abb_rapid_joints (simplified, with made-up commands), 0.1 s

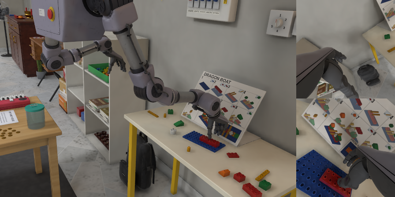R joints 19 6 59 12 -42 -11, 577 -313 44, 0 0 -100, 100 8 0, 47, tips 15 16 124, 23 78 125, 5 78 125, -11 40 66, -27 37 59. L joints 1 25 109 21 -71 9, 487 386 219, 0 0 -100, -100 0 0, 96, tips 15 12 123, 26 -105 124, 5 -106 125, -16 -106 122, -40 -102 103. Torso joints 547. Base. Camera -468 -966 647, 63 69 -34, 75 -66 5
T_ROB_R: MoveAbsJ [19.3,5.6,59.2,12.2,-42.2,-11.3], v10, fine, tool0;
T_ROB_R: g_MoveTo 47.1;
T_ROB_R: Set_thumb [15.2,16.1,124.5];
T_ROB_R: Set_index [23.3,78.4,125.4];
T_ROB_R: Set_middle [5.0,78.0,125.3];
T_ROB_R: Set_ring [-11.3,40.1,66.0];
T_ROB_R: Set_little [-27.0,37.3,59.4];
T_ROB_L: MoveAbsJ [0.7,25.4,109.2,21.4,-71.3,8.5], v10, fine, tool0;
T_ROB_L: g_MoveTo 96.0;
T_ROB_L: Set_thumb [15.0,12.0,123.1];
T_ROB_L: Set_index [25.9,-105.4,124.4];
T_ROB_L: Set_middle [5.0,-106.2,125.3];
T_ROB_L: Set_ring [-16.1,-106.3,121.7];
T_ROB_L: Set_little [-39.7,-102.0,103.2];
Set_torso [547.0];
Set_base [0.0,0.0,0.0];

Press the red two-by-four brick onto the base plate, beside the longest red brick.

T_ROB_R: MoveAbsJ [19.4,5.5,59.1,12.1,-42.0,-11.2], v10, fine, tool0;
T_ROB_R: g_MoveTo 47.8;
T_ROB_R: Set_thumb [15.3,15.7,124.5];
T_ROB_R: Set_index [23.4,78.6,125.4];
T_ROB_R: Set_middle [5.0,78.1,125.3];
T_ROB_R: Set_ring [-11.3,40.1,66.1];
T_ROB_R: Set_little [-27.3,37.2,58.9];
T_ROB_L: MoveAbsJ [0.7,25.3,109.1,21.3,-71.3,8.5], v10, fine, tool0;
Set_base [0.1,0.2,0.0];
